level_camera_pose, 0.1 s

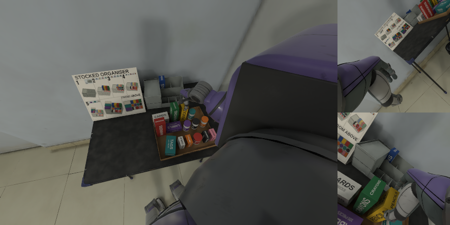R 87 516 420, 0 100 1, -24 -1 97, 34, tips 15 12 124, 15 78 125, 6 43 68, -10 41 60. L -467 535 -199, -18 96 20, 2 21 -98, 40, tips 15 -19 124, 24 -74 125, 6 -75 125, -10 -40 66. Base. Head -35 55. Camera 1416, 0 82 57, 100 0 0
R522629355500600501476499597034t500500500i500500500m500500500r500500500 L383634200482596520502521402040t500500500i500500500m500500500r500500500 B500500500 E500500

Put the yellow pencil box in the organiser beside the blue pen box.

R522625355500600501476499597019t500508499i501492499m500500497r500501497
